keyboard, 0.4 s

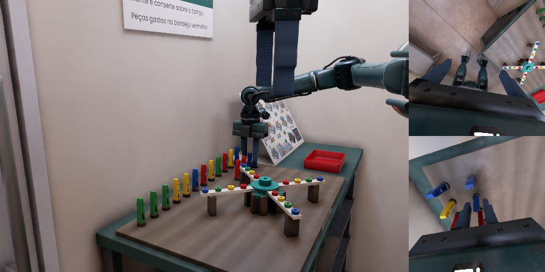R 152 321 1052, 0 100 0, 85 0 -52, 28. L 82 25 398, 0 100 0, 1 0 100, 110. Base. Camera 387, 0 23 97, 100 1 0

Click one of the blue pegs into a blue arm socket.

R> d1 f7
